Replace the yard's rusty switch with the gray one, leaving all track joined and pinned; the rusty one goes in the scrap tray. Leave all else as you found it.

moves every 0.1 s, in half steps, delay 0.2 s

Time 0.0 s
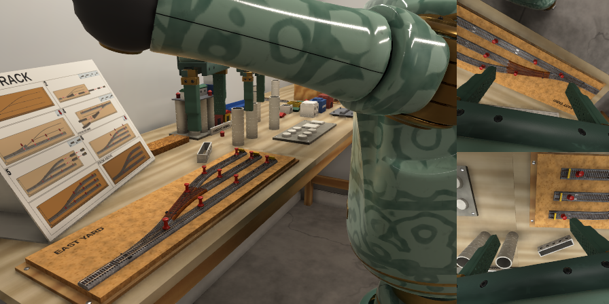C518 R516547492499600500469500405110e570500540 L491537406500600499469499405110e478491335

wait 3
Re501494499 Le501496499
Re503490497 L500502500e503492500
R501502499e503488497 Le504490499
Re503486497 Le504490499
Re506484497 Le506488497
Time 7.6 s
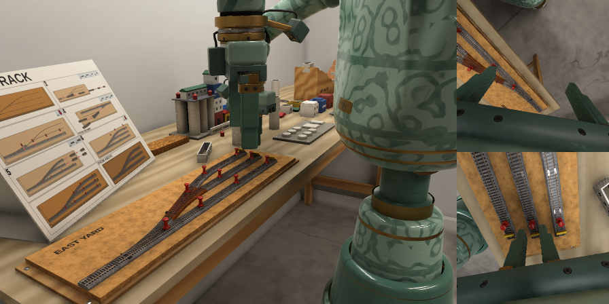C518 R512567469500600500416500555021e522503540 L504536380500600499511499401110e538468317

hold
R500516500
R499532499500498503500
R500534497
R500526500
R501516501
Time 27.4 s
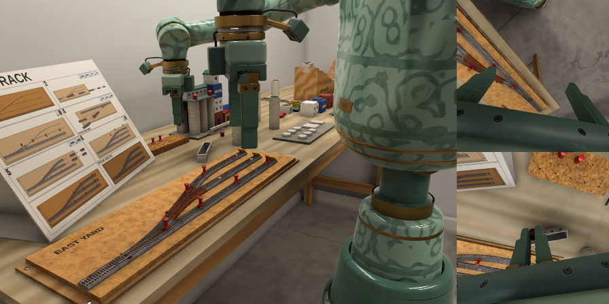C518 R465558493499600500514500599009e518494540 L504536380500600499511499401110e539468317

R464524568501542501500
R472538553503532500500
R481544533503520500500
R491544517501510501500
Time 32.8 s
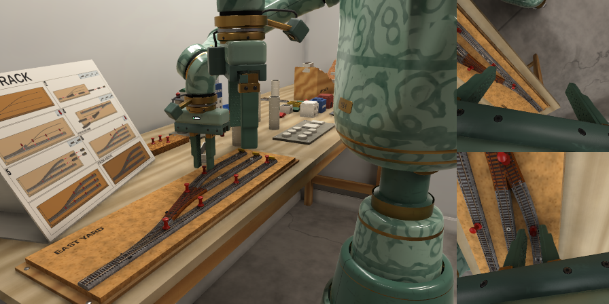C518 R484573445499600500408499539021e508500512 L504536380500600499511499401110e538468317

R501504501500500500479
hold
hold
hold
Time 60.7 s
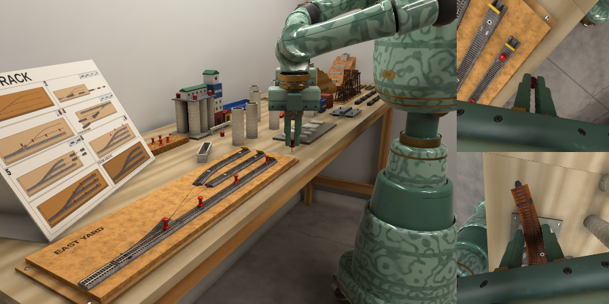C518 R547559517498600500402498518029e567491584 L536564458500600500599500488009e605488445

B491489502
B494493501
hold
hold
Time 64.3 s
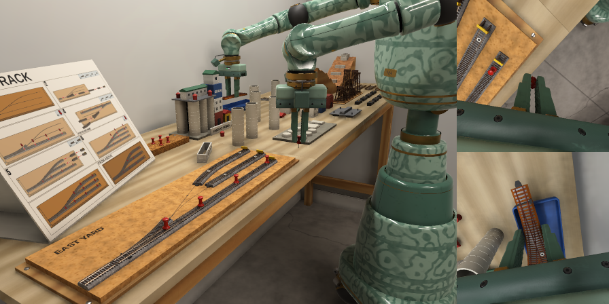C518 R504567634499600500420499561029e572489647 L540564464500600500599500489009e610488454

R501506499
hold
hold
hold
hold
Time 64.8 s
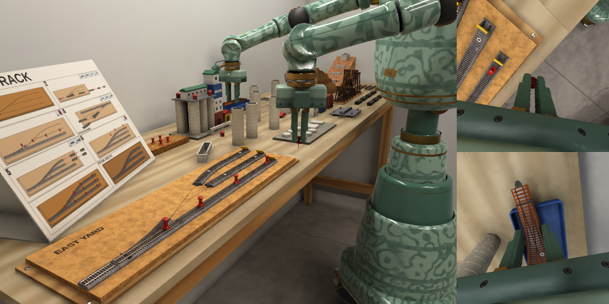C518 R504571634499600500420499560029e572492644 L540564464500600500599500489009e610488454

R500498500
R500496500
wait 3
R510500523
R521502546
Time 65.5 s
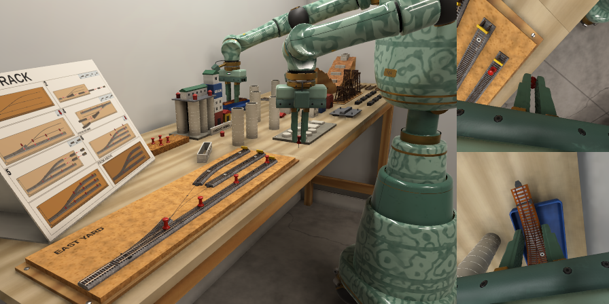C518 R504571634499600500420499560029e572492644 L540564464500600500599500489009e610488454

R527504559
R528506558
R521520543
R512532525499500499500
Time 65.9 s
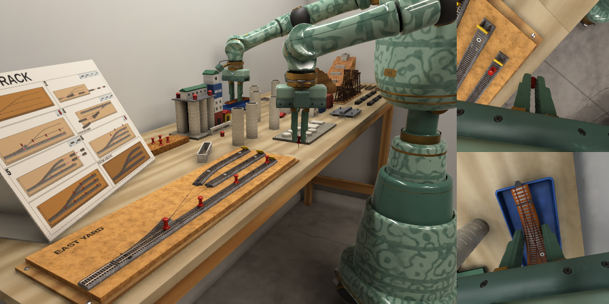C518 R508572644499600500420499560029e576491652 L541564464500600500599500489009e610488454

R507530510
R503520503
R500514500
R500508500
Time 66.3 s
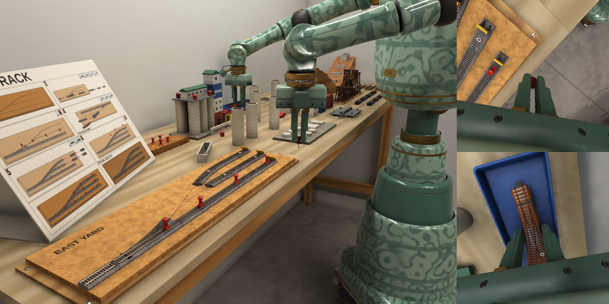C518 R511578648500600500420500560029e578494654 L540564464500600500599500489009e610488454

hold
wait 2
R501500501
R500504500
R501508499
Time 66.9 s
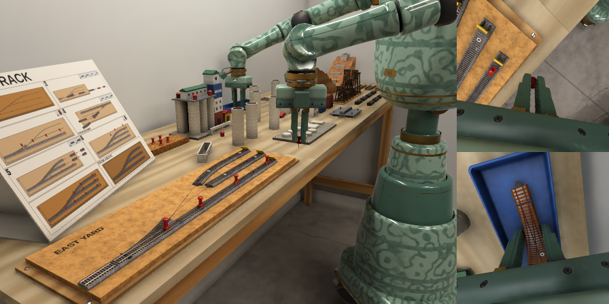C518 R511579648499600500420500560029e577495653 L540564464500600500599500489009e610488454

R500498500
R501498499
hold
hold
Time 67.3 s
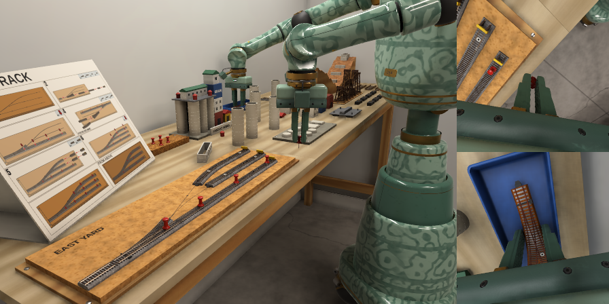C518 R511580648499600500420499560029e577495652 L541564464500600500599500489009e610488454

hold
hold
R500500500500500500510
R500500500500500500508
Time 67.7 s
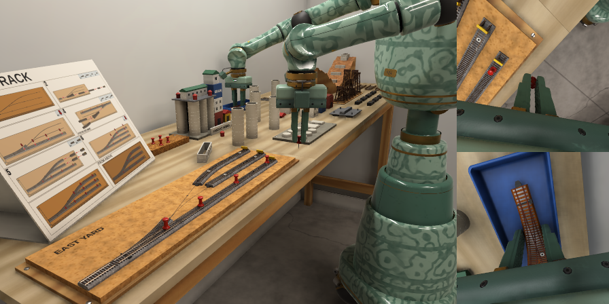C518 R511580648499600500420500560029e577495652 L541564464500600500599500489009e610488454

hold
hold
R503496500
R503472500
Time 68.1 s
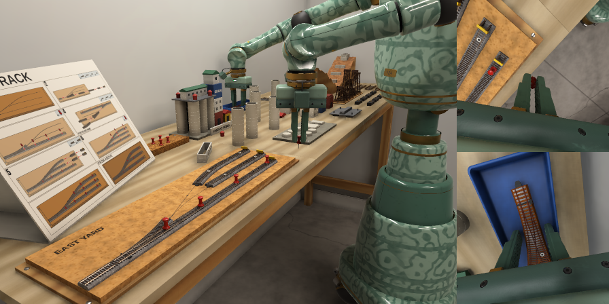C518 R510580648500600500420500560037e577495652 L540564464500600500599500489009e610488454

R503446503
R515430513500486500500
R530430527500468500500
R548448543500452500500
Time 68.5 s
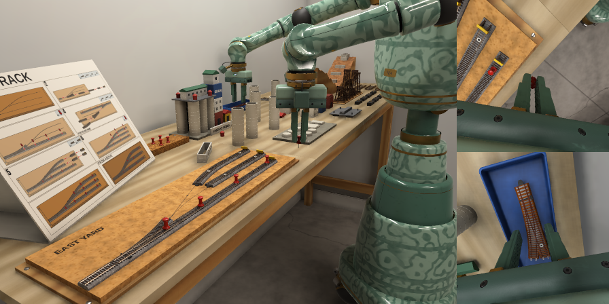C518 R511572649499600500419499559037e578492657 L540564464500600500599500489009e610488454

R561470555500440500504
R568486560500432500500
R569494561500428500500
R571498563500428500500
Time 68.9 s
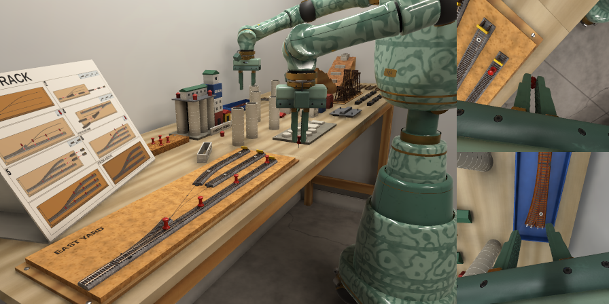C518 R522562659499600500403499524041e588483672 L541564464500600500599500489009e610488454

R569500564500428500500
R568500563499430499500
R565500560501434499500
R561504555501438499500
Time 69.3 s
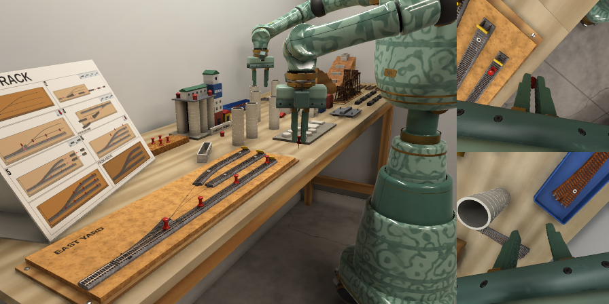C518 R538562672498600500405499469041e602478684 L541564464500600500599500489009e610488454

R554508548500444500500
R542514537500456500500
R531520528500468500500
R516514515500484500500
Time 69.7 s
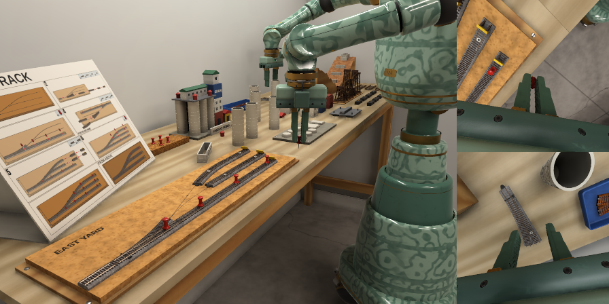C518 R551564684499600500428499431041e613473691 L541564464500600500599500489009e610488454

hold
R501500499
hold
R500502500500498500500
R503522500500496500500
R507546502500494500500
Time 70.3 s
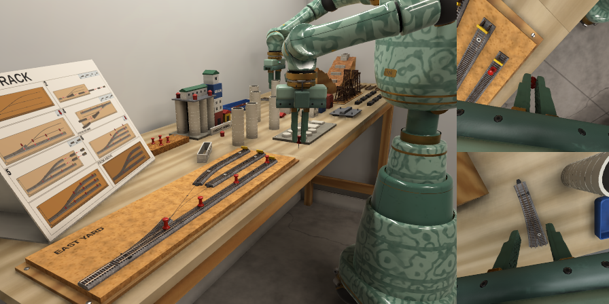C518 R554566686499600500436499424041e616472692 L541564464500600500599500489009e610488454

R507552502500494500500
R504546499500496500500
R503526500
hold
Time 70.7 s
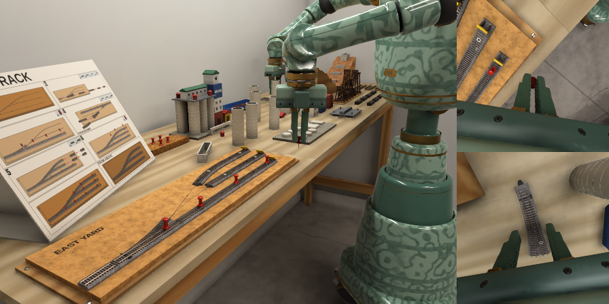C518 R555575686499600500439499421041e613475690 L540564464500600500599500489009e610488454

R503500500
hold
R500500500
R500506500
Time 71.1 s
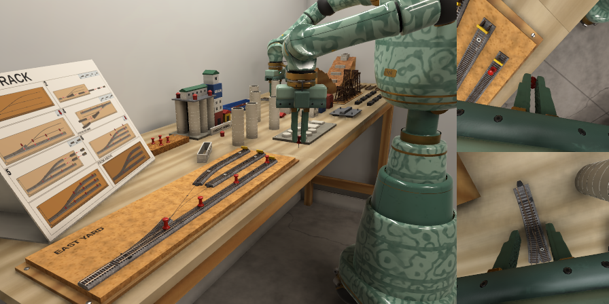C518 R555578686499600500439500420041e612477690 L541564464500600500599500489009e610488454

R500512500
R500514500
R500512500
R500506500
